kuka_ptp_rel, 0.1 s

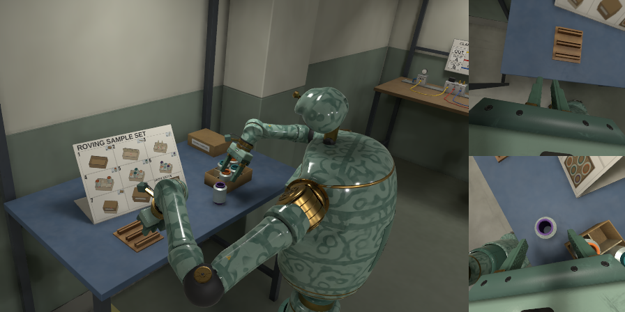R joints 60 61 -56 116 -125 82 -32, 481 -223 128, 28 40 -87, 83 -56 1, 80. L joints 52 66 -40 122 -142 93 -1, 490 298 167, 47 -17 -87, -34 -94 0, 18. Torso joints 337. Base. Camera -126 1135 937, 36 -83 -44, -90 -43 9

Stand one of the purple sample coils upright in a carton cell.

R: PTP_REL {A1 -0.55, A2 -1.36, A3 -0.54, A4 -1.29, A5 -0.36, A6 -0.62, A7 0.11}
